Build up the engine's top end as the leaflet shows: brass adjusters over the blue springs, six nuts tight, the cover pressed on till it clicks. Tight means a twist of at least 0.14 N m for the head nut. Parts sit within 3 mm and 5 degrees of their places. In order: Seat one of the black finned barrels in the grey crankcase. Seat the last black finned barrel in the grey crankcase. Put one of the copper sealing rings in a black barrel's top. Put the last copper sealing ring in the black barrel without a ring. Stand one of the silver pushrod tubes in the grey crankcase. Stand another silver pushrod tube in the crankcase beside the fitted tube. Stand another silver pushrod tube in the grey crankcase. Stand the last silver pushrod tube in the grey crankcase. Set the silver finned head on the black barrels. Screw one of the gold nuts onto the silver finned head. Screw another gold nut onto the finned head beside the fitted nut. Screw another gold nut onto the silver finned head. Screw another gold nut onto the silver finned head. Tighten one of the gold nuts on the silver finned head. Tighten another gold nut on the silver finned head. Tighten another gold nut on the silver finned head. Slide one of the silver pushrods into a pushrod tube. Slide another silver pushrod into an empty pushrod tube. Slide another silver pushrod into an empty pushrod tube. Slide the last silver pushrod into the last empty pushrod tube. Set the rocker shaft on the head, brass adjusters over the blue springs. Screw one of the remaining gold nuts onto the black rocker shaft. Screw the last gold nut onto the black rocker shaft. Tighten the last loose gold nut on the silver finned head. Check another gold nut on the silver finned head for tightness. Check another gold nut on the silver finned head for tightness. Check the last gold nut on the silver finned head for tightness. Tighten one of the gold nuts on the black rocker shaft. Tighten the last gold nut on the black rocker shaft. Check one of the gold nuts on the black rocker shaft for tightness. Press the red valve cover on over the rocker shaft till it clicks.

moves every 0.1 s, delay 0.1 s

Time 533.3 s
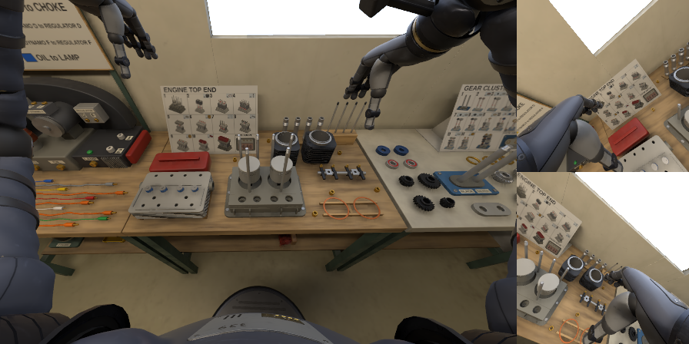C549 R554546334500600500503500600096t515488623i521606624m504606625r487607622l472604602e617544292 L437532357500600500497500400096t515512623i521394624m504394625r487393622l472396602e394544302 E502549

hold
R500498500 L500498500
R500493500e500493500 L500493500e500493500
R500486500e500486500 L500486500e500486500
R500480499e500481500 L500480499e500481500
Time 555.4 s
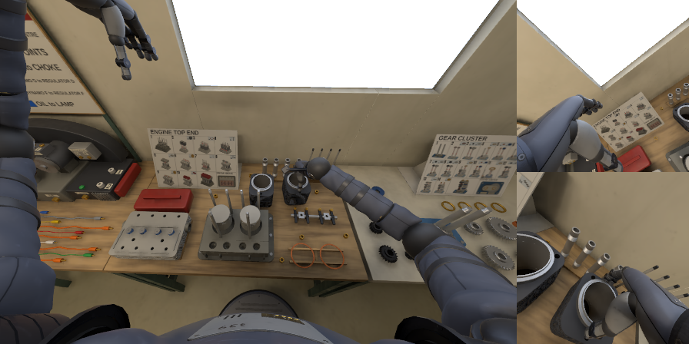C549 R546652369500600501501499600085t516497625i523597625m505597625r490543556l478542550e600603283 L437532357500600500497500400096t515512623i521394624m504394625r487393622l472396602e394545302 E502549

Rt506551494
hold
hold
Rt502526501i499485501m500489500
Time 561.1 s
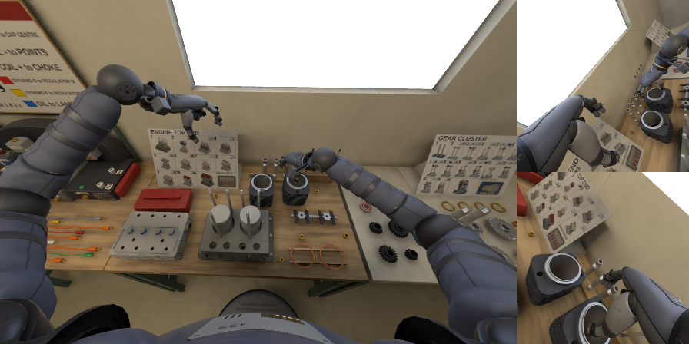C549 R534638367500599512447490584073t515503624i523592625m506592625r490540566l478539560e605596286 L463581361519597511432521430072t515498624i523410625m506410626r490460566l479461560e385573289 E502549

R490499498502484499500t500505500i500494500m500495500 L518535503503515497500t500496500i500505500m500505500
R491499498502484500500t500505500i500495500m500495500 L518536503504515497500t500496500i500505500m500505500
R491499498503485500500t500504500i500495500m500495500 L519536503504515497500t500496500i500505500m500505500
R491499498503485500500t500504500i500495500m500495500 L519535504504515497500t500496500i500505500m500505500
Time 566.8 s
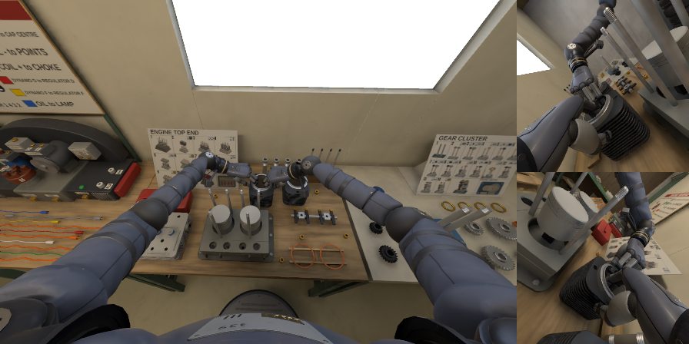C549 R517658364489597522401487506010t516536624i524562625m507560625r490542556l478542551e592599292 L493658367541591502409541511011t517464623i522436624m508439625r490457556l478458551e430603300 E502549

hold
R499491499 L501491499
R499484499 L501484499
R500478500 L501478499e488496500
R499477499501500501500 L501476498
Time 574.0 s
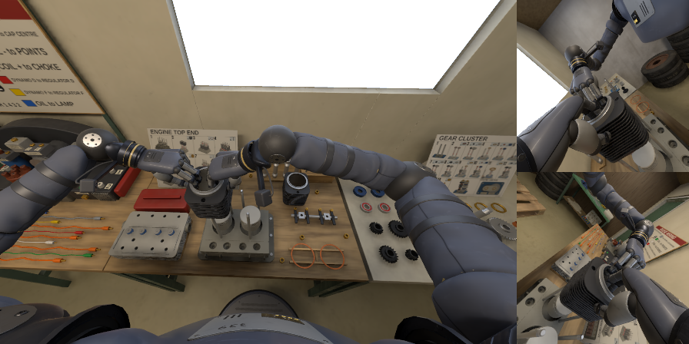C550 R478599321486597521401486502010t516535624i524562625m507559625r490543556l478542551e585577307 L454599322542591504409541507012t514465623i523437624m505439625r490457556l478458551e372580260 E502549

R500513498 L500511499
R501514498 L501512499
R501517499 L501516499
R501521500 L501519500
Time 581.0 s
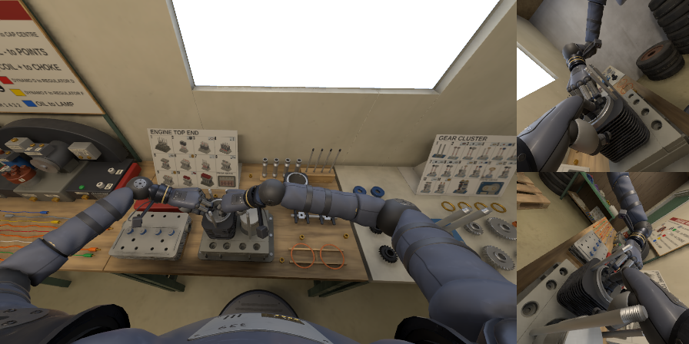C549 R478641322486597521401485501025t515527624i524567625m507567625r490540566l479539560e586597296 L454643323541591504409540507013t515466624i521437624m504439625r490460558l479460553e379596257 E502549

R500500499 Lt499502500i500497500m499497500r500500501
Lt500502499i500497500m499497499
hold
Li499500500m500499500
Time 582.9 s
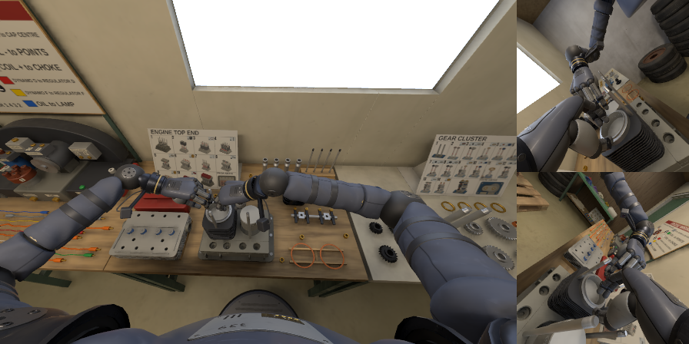C549 R479627323486597522401485501025t515527624i524567625m507567625r490540566l479539560e588592300 L455627324541591504409541507024t515473624i523434626m506433625r491460565l479461559e376591258 E502549

R536469519500500502500 L536468519502500501500
R540472522500500502500 L540470522502500501500e520504537
R542475523500500502500 L542473523502500501500e524503540
R543480524499500502500 L543478524502500500500e528503540
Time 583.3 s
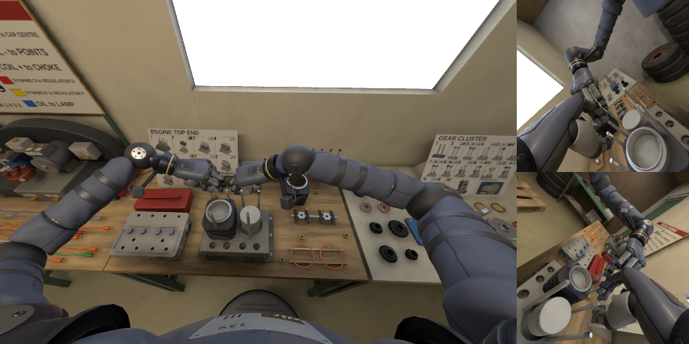C549 R493614330484596522401483501025t515527624i524567625m507567625r490540566l479539560e599582298 L469613332540591507408539508025t515473624i523433626m506433625r491460565l479461559e382592271 E502549

R545485526499500502500 L544483524503500500500m501500500e532504539
R546490526500500502500 L545489526503500501500e535503537
R547496526500500502500 L547495526503500501500
R547503526500500502500 L548501526503500501500
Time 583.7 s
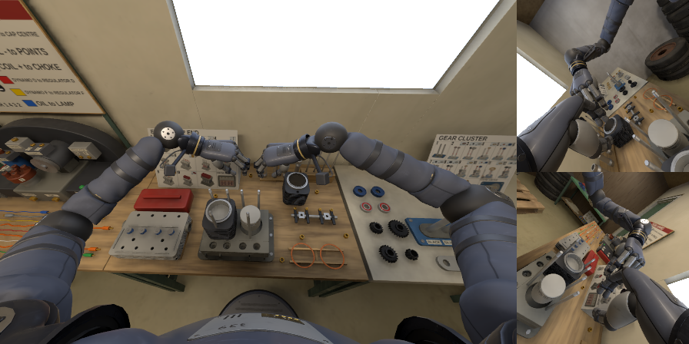C549 R512606341481596522402480501025t515527624i524567625m507567625r490540566l479539560e612577292 L488605343539592509408538510025t515473624i523433626m506433625r491460565l479461559e396593289 E502549

R547509525500500502500 L547508525503499501500
R544517524 L544516524503499501500
R541525523500500501500 L541524523503500501500
R537532521500500502500 L537532521503500500500
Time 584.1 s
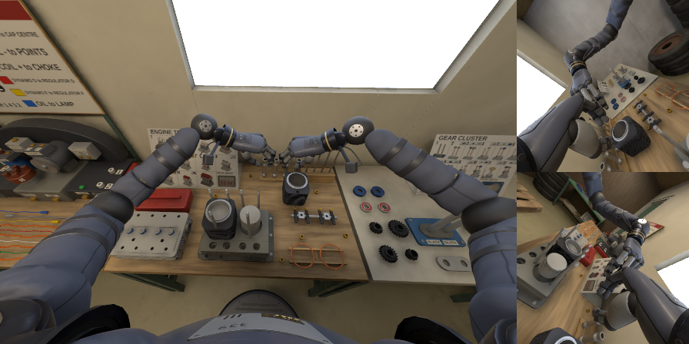C549 R532610352478595522403477501025t515527624i524567625m507567625r490540566l479539560e617578285 L508608354537592512407536511025t515473624i523433626m507433625r491460565l479461559e414594301 E502549

R534537519e499511494 L533538519503500500500
R531540517500500501500e495512498 L531542517
R530541517e492513501 L529543517503499501500
R526539514501499501500e490514502 L526541515
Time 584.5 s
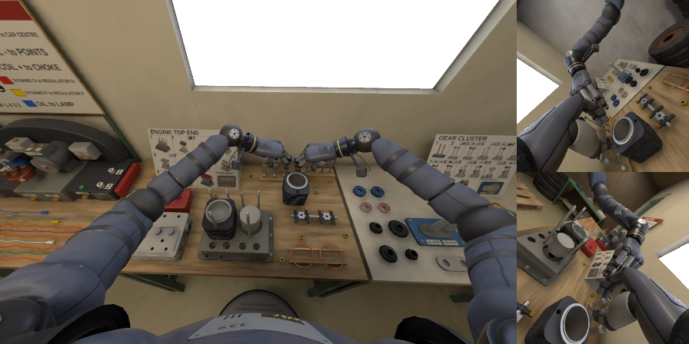C549 R547625361475594521403474501025t515527624i524567625m507567625r490540566l479539560e616584283 L523623362536592515407535513025t515473624i523433626m507433625r491460565l479461559e431598304 E502549

R521534512501500501500 L521537512502500500500
R513529507 L513532507
R506525503 L505526503
R501516500 L500516500
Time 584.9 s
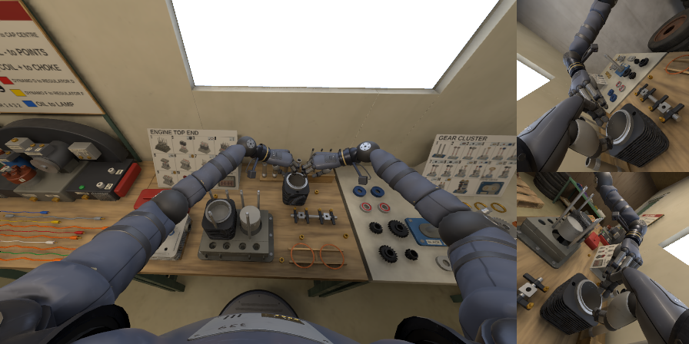C549 R556641366473594522404473501025t515527624i524567625m507567625r490540566l479539560e612589284 L533639368536592517407534514025t515473624i523433626m507433625r491460565l479461559e444600304 E502549

L498507500
hold
R500500500
hold
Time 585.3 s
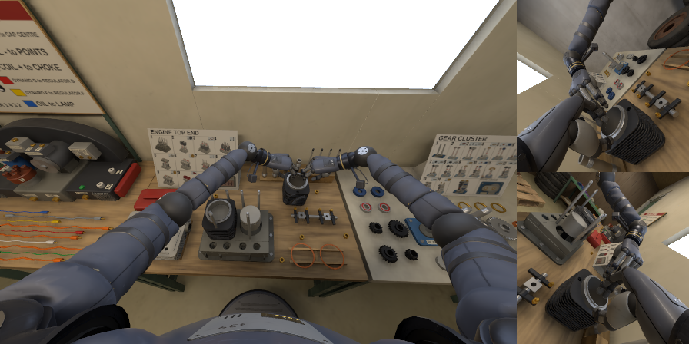C549 R557645366474594522404473501025t515527624i524567625m507567625r490540566l479539560e611591284 L533644368536592517407534513025t515473624i523433626m507433625r491460565l479461559e447601304 E502549

hold
hold
R500499500 L500500499e497497502
Le492491507
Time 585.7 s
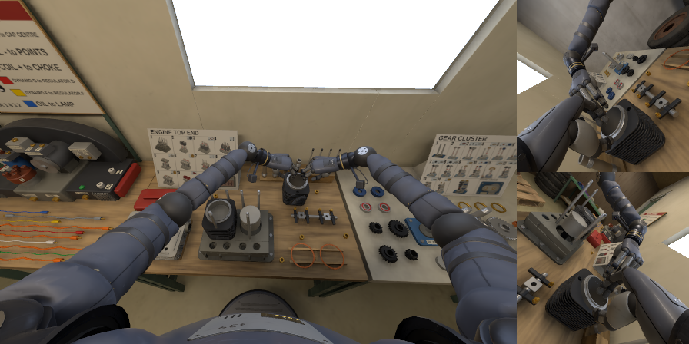C549 R557645366474594522404473501025t515527624i524567625m507567625r490540566l479539560e611591284 L533644368536592517407534513025t515473624i523433626m507433625r491460565l479461559e446601304 E502549

L500499500e489485510
Le489482511
Le491481511
Le493482511
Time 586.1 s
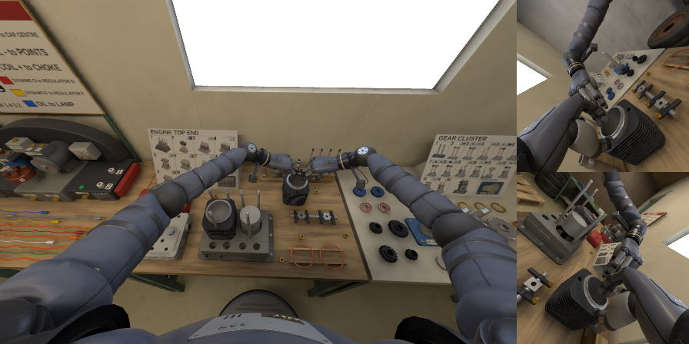C549 R557645366474594522404473501025t515527624i524567625m507567625r490540566l479539560e611591284 L533644368536592518407534513025t515473624i523433626m507433625r491460565l479461559e442595307 E502549

Le495482510
Le497481509
Le498481509
Le499481508
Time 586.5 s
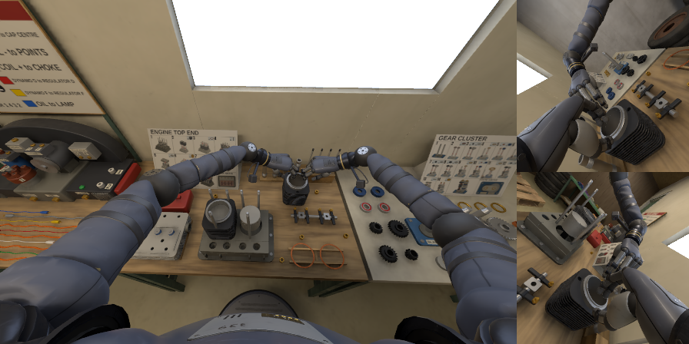C549 R557645366474594522404473501025t515527624i524567625m507567625r490540566l479539560e611591284 L533644368536592517407534513025t515473624i523433626m507433625r491460565l479461559e440587312 E502549

Le501482508
Le502482507
Le503483506
Le504483505
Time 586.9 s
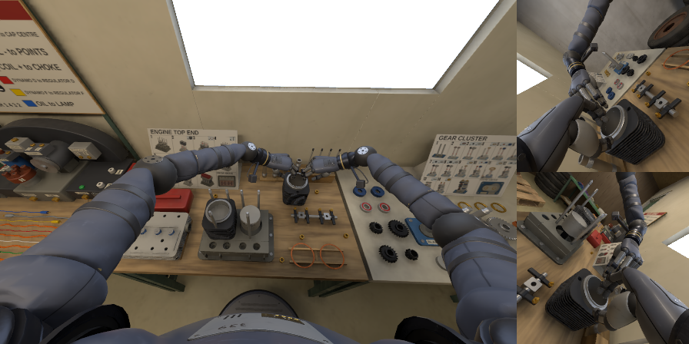C549 R557645366474594522404473501025t515527624i524567625m507567625r490540566l479539560e611591284 L533643368536592518407534513025t515473624i523433626m507433625r491460565l479461559e440579315 E502549

Le504486504
hold
hold
hold
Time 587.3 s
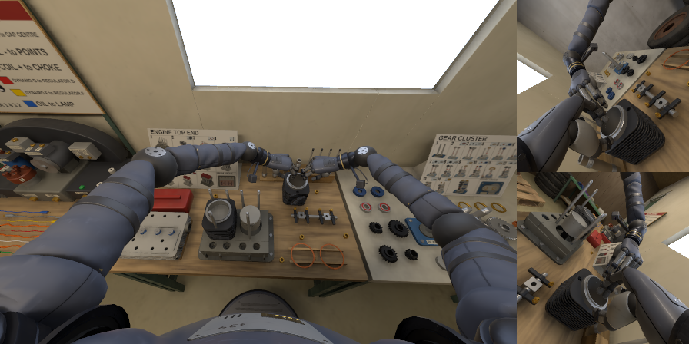C549 R557645366474594522404473501025t515527624i524567625m507567625r490540566l479539560e611591284 L533644368536592517407534513025t515473624i523433626m507433625r491460565l479461559e442574317 E502549

R500508501500499500500 L500508500
R500516502 L501517500500499501500
R500520501 L501523500e508522493
R500520501 L500524500e508526491
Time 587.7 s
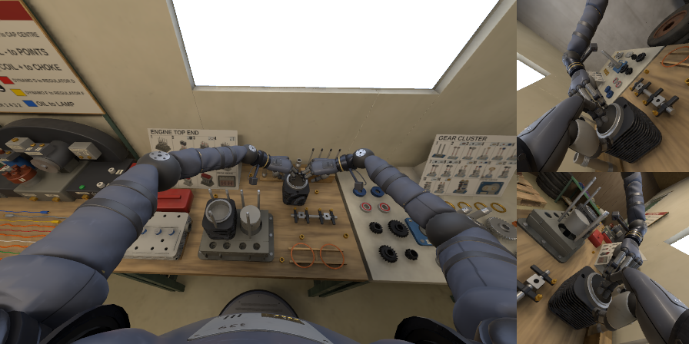C549 R557649367474594522404473500025t515527624i524567625m507567625r490540566l479539560e609593285 L533648368535592518407533513025t515473624i523433626m507433625r491460565l479461559e443577316 E502549

R500521500 L499524499e510525491
R499519499 L500520499e511520491
R500511499 L500513500e507512494
hold
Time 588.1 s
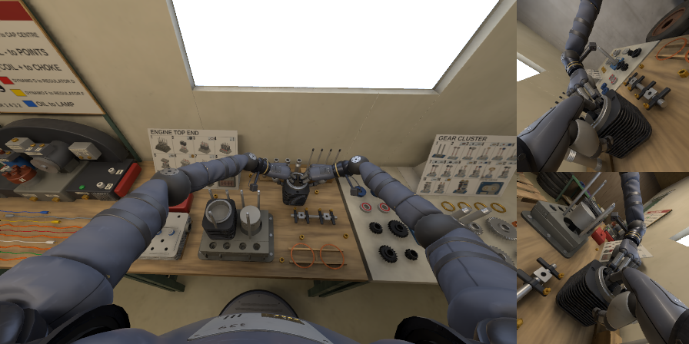C549 R557658366474594522404473500025t515527624i524567625m507567625r490540566l479539560e605596286 L533658368535592517406533513025t515473624i523433626m507433625r491460565l479461559e447587312 E502549

Li501501500
Rt500503500i500501500m500496500 Lt500496500m500504500
Rt500504500m500495500 Lt500495500i500501500m500505500
Rt500504500m500495500 L499500499m500505500
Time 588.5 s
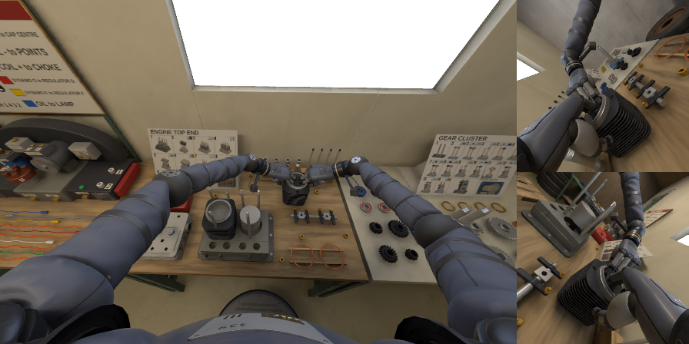C549 R557658366474594522404473500023t515528624i524568625m507565625r490540566l479539560e605596286 L533658368535592518406533512022t515471624i524432626m507435625r491460565l479461559e448588312 E502549

Rt500503500m500495500 Lt500501500m500505500
Rt500503500m500499500 Lm500505500
Rt500503500 Lm500503500
Rt500503500 Lt502483495i499510497m499507496r499499499l500500499
Rt500506498i500497499m499495498 Lt504467486i498518494m499514492r499500497l500500497
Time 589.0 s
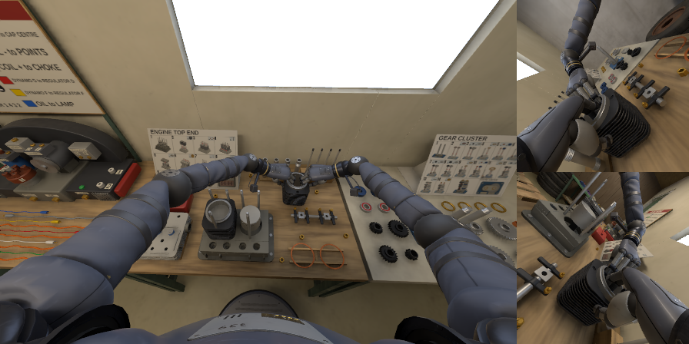C549 R557658366474594522404473500017t515533624i524568625m507562626r490540566l479539560e605596286 L533658368535592518406533512019t515471624i523432626m507440626r491460565l479461559e448588312 E502549

Rt502520492i499489497m499487494r500501498l500500498 Lt506458478i498522492m498520488r500500497l501500497
Rt504532485i498483495m499481491r500500497l500500497 Li498518493r500500497
Rt504534482i498483494m499480489r500500497l501500497 Li498517494m497520488r500500497l501499498
Rt504536481m498479489r500500497l501501497 Ll501499498
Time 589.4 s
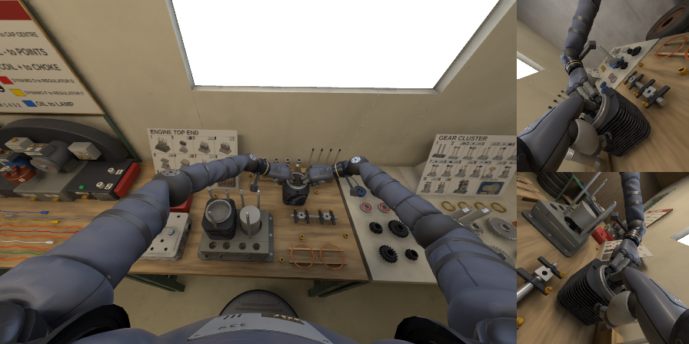C549 R557658366474594522404473500012t516536623i523564624m507561625r490540564l479539558e604596285 L533658368534592518406532512011t516466623i523438624m508441625r490460562l479461557e448587312 E502549

Rt504538478i498483494m496478488r500500497 Lm497521488r500500497l500500498
Rr500500497l500500498 Lt505461479l500500498
Rr500500497l500500498
Rl500500498 Lr500499498l500499498
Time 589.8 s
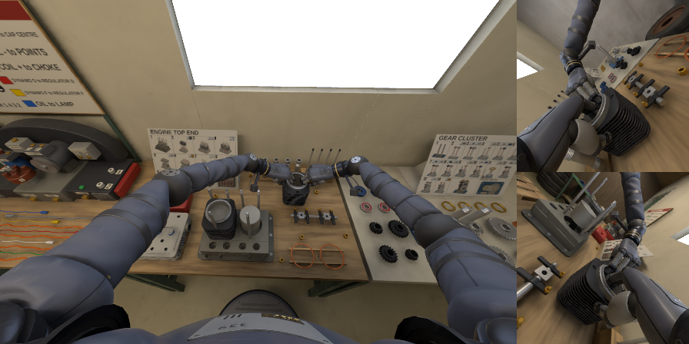C549 R557658367474594522404474501010t517537623i524564624m509561625r490540561l479540555e604596286 L533658368533593518406532512011t515466623i523438624m506441625r490460559l479460554e448587312 E502549

Rr500501497l500501498
R499498499 L499498499
R499492499 L499492499r500499499l500499499
R499485499m496477487r500501499l500501499 L500485499e491497501
R500478500 L500478500e489497502
